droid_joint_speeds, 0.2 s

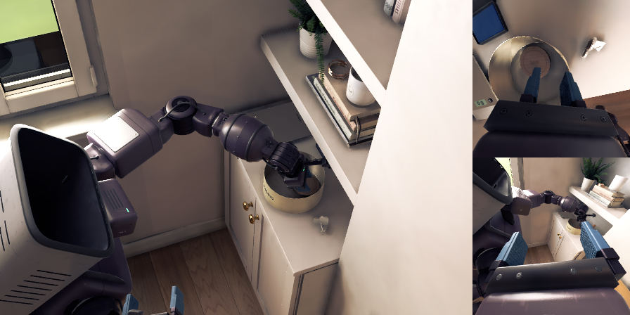R joints 51 80 86 135 -39 70 -4, 374 -300 1226, 37 93 -7, 88 -32 35, 94. L joints 133 53 -77 78 -109 76 25, 928 93 886, 44 0 -90, -48 -85 -24, 36. Torso joints 28. Camera 324 -899 2424, 22 59 -78, 94 -35 1

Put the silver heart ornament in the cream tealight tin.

[0.00, 0.00, 0.00, 0.00, 0.00, 0.01, 0.00, 0.00, -0.13, -0.30, 0.12, -0.14, -0.22, -0.53, 0.03, 0.62, 0.000]
